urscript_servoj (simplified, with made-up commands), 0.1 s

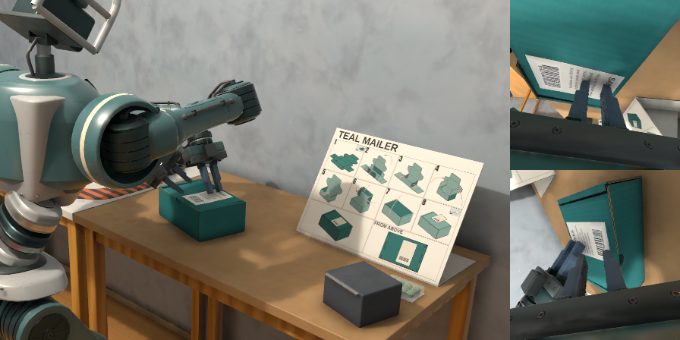R joints 98 4 -112 121 -129 100 44, 401 -7 132, 71 -16 -68, -66 17 -73, 23. L joints 74 20 -80 77 99 -70 126, 503 -21 101, -11 -51 -85, 97 -24 2, 17. Torso joints 318. Base. Camera -687 -1159 684, 73 61 -31, 65 -76 4
right: servoj([1.7055, 0.0663, -1.9499, 2.1069, -2.2592, 1.7405, 0.7694])
right: rq_move(201)
left: servoj([1.2983, 0.3567, -1.3917, 1.3376, 1.7250, -1.2261, 2.2035])
left: rq_move(215)
set_torso([0.318])
set_base([0.000, 0.000, 0.0000])

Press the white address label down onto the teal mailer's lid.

right: servoj([1.7543, 0.2142, -1.9182, 2.2195, -2.1831, 1.6854, 0.7217])
right: rq_move(183)
left: servoj([1.3092, 0.4164, -1.3911, 1.4729, 1.7156, -1.2324, 2.2909])
left: rq_move(214)
set_base([0.000, 0.000, 0.0001])
